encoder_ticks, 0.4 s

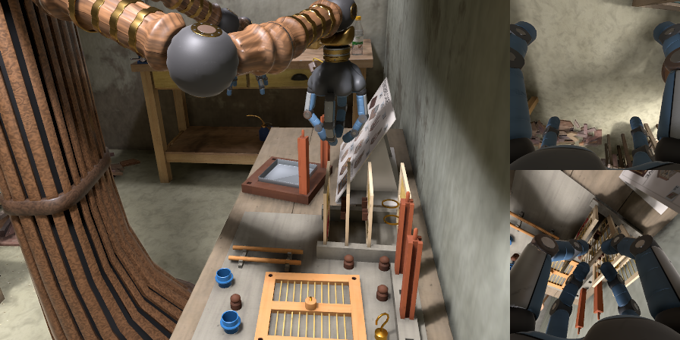R joints 37 70 -88 99 69 -95 80, 682 -118 269, 0 -2 -100, 95 -33 1, 33, tips 0 -27 179, 26 0 179, 0 26 179, -26 1 179. L joints 42 57 70 53 -52 -84 41, 366 939 105, 0 0 -100, 67 -74 0, 195, tips 0 110 179, 110 0 179, 0 -110 179, -110 0 179. Torso joints 493. Camera 583 -1123 673, -9 89 -44, 100 7 -7
2464,2839,1044,3171,2836,963,2957,33,0,-27,179,26,0,179,0,26,179,-26,1,179,2531,2695,2841,2648,1457,1091,2515,195,0,110,179,110,0,179,0,-110,179,-110,0,179,493

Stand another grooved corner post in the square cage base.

2525,2867,1048,3095,2862,992,2776,34,0,-26,179,26,0,179,0,26,179,-26,1,179,2531,2695,2841,2648,1457,1090,2515,195,0,110,179,110,0,179,0,-110,179,-110,0,179,492
